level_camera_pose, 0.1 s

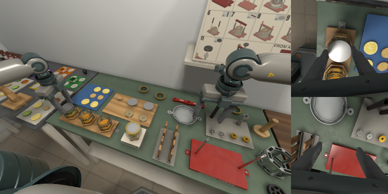R 268 429 298, 0 100 0, 98 0 -20, 93. L -434 496 422, 0 100 0, 8 0 100, 61. Base. Head 20 45. Camera 587, 0 71 70, 100 0 0
R567607324500600500598500480093 L391624355500600500508500600061 B500500500 E500500

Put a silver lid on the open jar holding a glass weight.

L391624355499600500508500600074
